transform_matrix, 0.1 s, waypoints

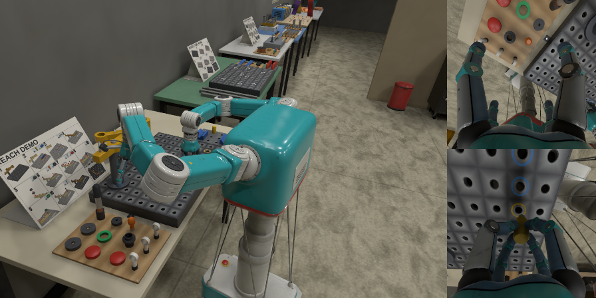R 359 51 75, -1 2 -100, -87 50 2, 18, tips 0 -15 123, 15 0 122, 0 16 123, -16 0 123. L 332 419 241, 1 0 -100, 100 0 1, 126, tips 0 73 123, 73 0 123, 0 -73 123, -73 0 123. Base. Camera -312 1070 868, 39 -77 -50, -87 -48 7
right matrix: -0.497 -0.867 -0.009 0.359 -0.867 0.497 0.024 0.051 -0.016 0.020 -1.000 0.075; gripper: 0.018; thumb: 0.000 -0.015 0.123; index: 0.015 0.000 0.122; middle: 0.000 0.016 0.123; ring: -0.016 0.000 0.123
left matrix: 0.004 1.000 0.011 0.332 1.000 -0.004 -0.003 0.419 -0.003 0.011 -1.000 0.241; gripper: 0.126; thumb: 0.000 0.073 0.123; index: 0.073 0.000 0.123; middle: 0.000 -0.073 0.123; ring: -0.073 0.000 0.123
base: 0.000 0.000 0.000

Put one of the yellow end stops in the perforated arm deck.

right matrix: -0.497 -0.868 -0.009 0.362 -0.867 0.497 0.025 0.050 -0.017 0.020 -1.000 0.068; gripper: 0.003; thumb: 0.000 0.000 0.114; index: -0.007 0.000 0.109; middle: 0.000 -0.007 0.109; ring: 0.007 0.000 0.109
left matrix: 0.004 1.000 0.011 0.331 1.000 -0.004 -0.003 0.419 -0.003 0.011 -1.000 0.240
